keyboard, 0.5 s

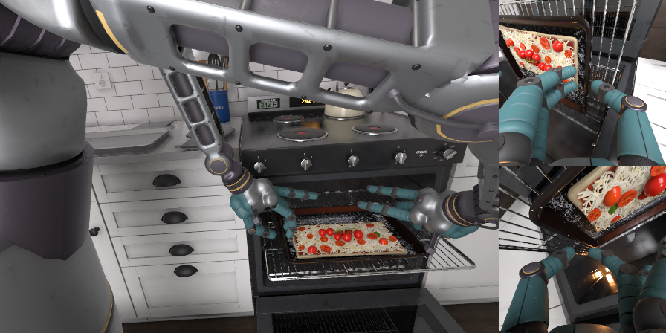R 523 506 697, 6 65 76, -82 -40 40, 31, tips 0 -33 234, 37 164 207, 0 26 234, -37 157 213. L 68 513 706, 49 85 19, -87 50 0, 33, tips 0 35 234, 37 -26 235, 0 -26 235, -37 -164 207. Camera 1138, -2 36 93, 100 7 0

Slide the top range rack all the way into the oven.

R> a56 r8 s79 k6 q9 l14 x5 thumb 0 1 -1 L> a33 r44 s38 x6 thumb 0 -3 -2
